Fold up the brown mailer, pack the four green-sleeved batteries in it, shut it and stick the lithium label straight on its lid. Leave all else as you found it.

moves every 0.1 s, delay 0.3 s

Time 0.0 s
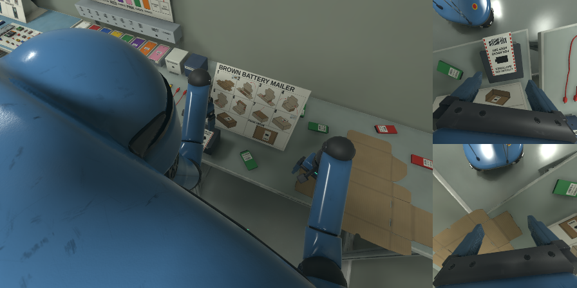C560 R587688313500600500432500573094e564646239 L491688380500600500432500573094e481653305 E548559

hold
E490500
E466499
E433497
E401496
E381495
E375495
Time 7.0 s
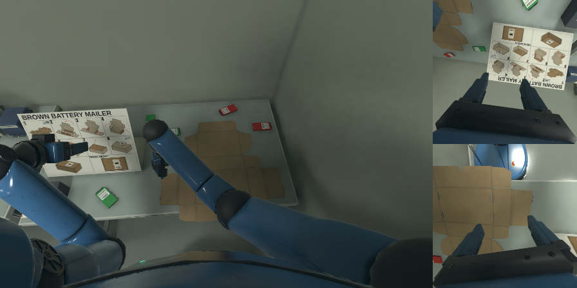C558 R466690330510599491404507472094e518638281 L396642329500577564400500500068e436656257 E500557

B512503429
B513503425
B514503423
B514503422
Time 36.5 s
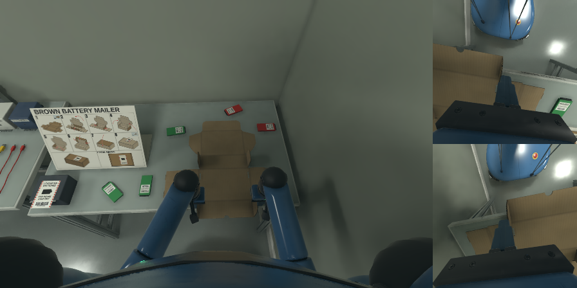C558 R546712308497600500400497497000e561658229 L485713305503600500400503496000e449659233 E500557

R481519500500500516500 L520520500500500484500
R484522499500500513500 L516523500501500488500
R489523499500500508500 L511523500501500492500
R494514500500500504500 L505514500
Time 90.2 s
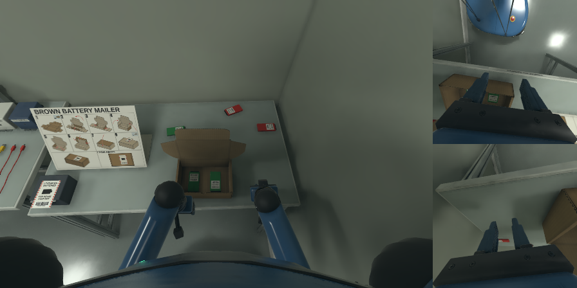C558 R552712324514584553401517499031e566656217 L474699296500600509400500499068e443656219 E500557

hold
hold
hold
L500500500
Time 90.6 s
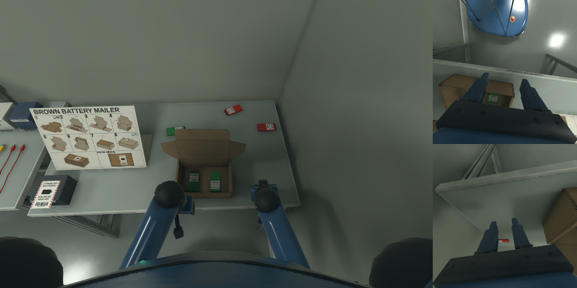C558 R552712324514584553401517499031e566656216 L474699295500600508400500499068e443656219 E500557

hold
hold
B502501498
B508506492
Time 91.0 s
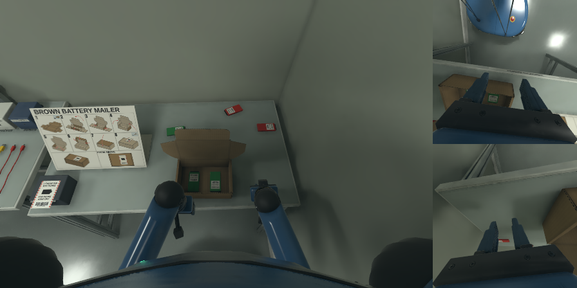C558 R552712324514584553401517499031e566656216 L474699295500600508400500499068e443656219 E500557

B517512484
B525518477
B531522472
B535525469
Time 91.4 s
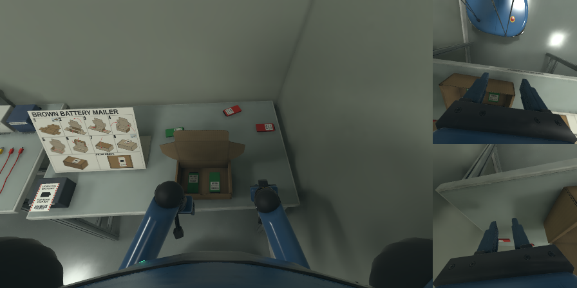C558 R551712325513583553401516499031e566656218 L473699296499600509400499499068e442656219 E500557

B536526467
B535525467
B531523470
B526519476
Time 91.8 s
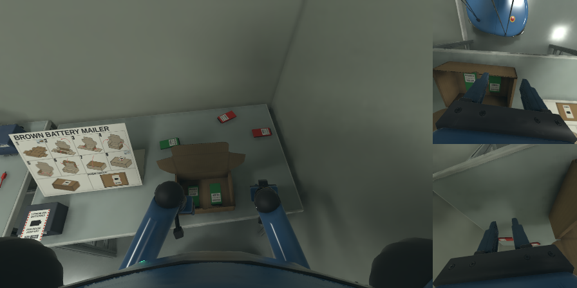C558 R552712324514584553401517499031e567656216 L474700295500600508400500499068e443656218 E500557

B519514482
B511508490
hold
hold
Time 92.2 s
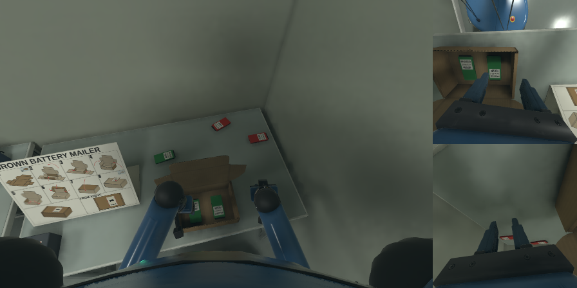C558 R552712324514584553401517499031e567656216 L474700295500600508400500499068e443656218 E500557

hold
hold
hold
hold
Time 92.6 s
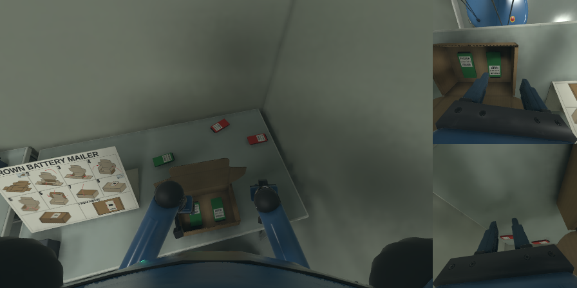C558 R552712324514584553401517499031e566656217 L474699296500600508400500499068e442656219 E500557

hold
hold
hold
L488492502501507502500
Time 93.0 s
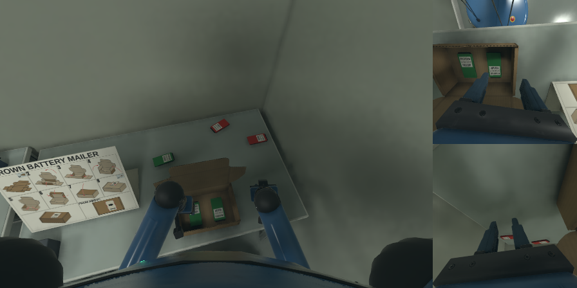C558 R552712324514584553401517499031e566656216 L474700295500600508400500499068e443656218 E500557

L475485505501515503500
L472484507501517503500
L472485509501518503500
L471486510501518503500
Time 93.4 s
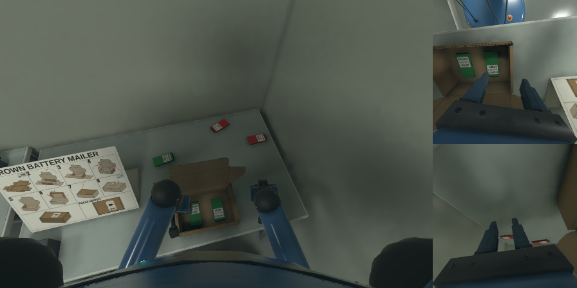C558 R552712324514584553401517499031e566656217 L470697296499600509400498507068e443656218 E500557

L471488511501517504500
L470491513501517504500
L469493517501518503500
L467496522500518503500
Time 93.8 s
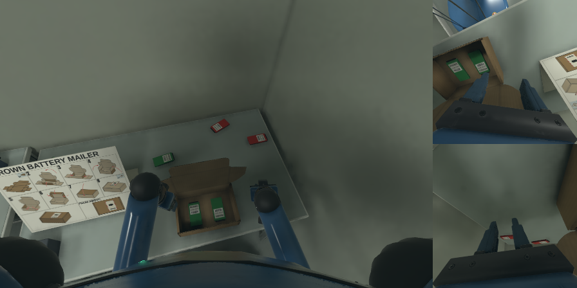C558 R552712324514584553401517499031e566656216 L456690300497599511407493537068e449656218 E500557

L467499526499517502500
L470502532499517501500
L476505537498517501500
L487510541497515501500
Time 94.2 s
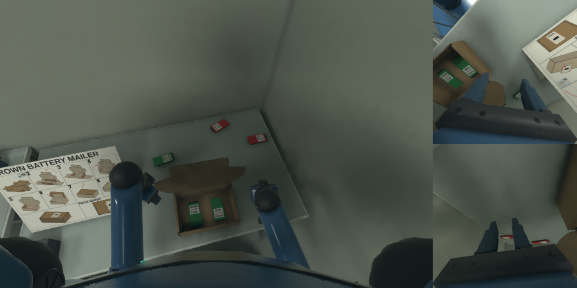C558 R552712324514584553401517499031e566656217 L442688310497599512421491560068e453658229 E500557

L497514544497513502500
L507518543497511502500
L514521542497509502500
L516524540497508502500
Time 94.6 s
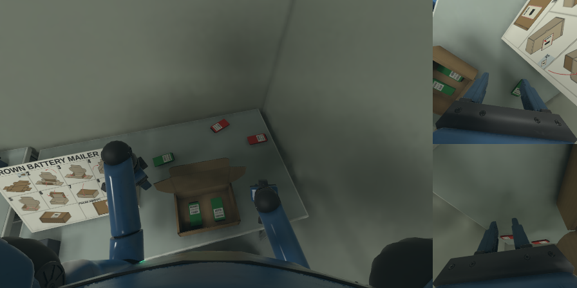C558 R552712324514584553401517499031e566656216 L435693327499600508437493578068e450658248 E500557

L515527539498508501500
L512529539498508500500
L507529539498509499500
L502529538499509498500
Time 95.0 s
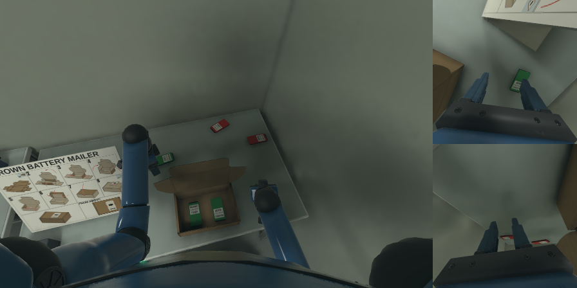C558 R552712324514584553401517499031e566656216 L440702343497600503447496585068e449656261 E500557

L498527535500508498500
L497517521500505499500
L499505507
hold
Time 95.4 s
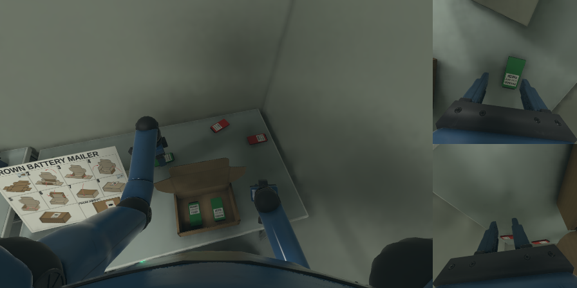C558 R552712324514584553401517499031e566656216 L442717362499600500461500592068e448647283 E500557

hold
hold
hold
hold
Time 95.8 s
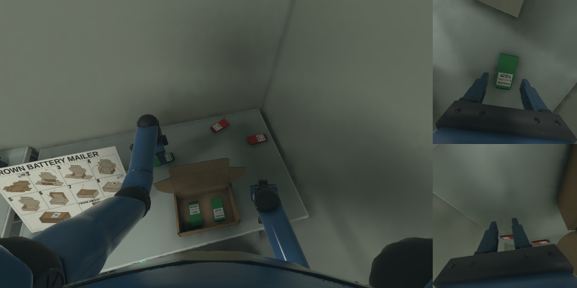C558 R552712324514584553401517499031e566656217 L441718364500600500462500593068e448646286 E500557

L500500501
hold
hold
hold
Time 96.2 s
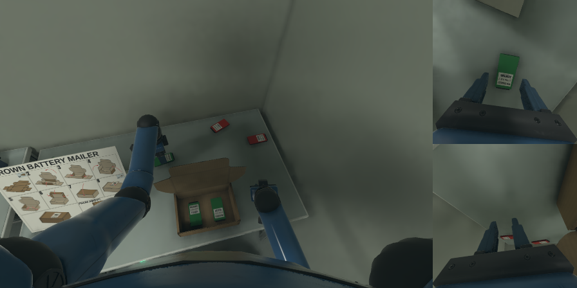C558 R552712324514584553401517499031e566656216 L441718364500600500462500593068e448646285 E500557

L499515500
L498530501500501500479
L499527501
L500517501
